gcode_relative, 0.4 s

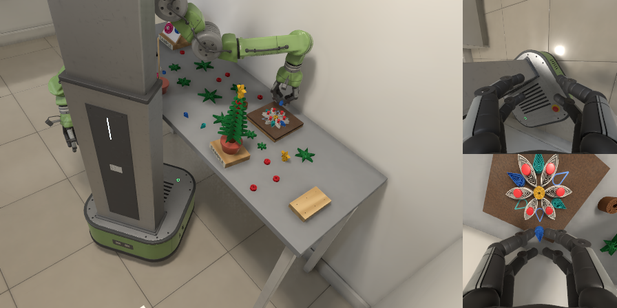R 224 -515 846, 10 -1 -99, 9 100 0, 12, tips 18 -14 146, 18 14 146, -18 11 146, -18 -11 145. L -30 273 519, -33 -26 -91, 54 74 -41, 50, tips 18 33 147, 18 -33 147, -18 -33 147, -18 33 147. Base. Camera -873 -478 1630, 68 7 -73, 25 -96 13

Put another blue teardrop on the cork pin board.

T1 G91 G1 X-1.2 Y0.8 Z-14.3 A0.0 B0.0 C0.0 S0.0
T2 G91 G1 X0.0 Y0.0 Z0.0 A0.0 B0.0 C0.0 S50.2
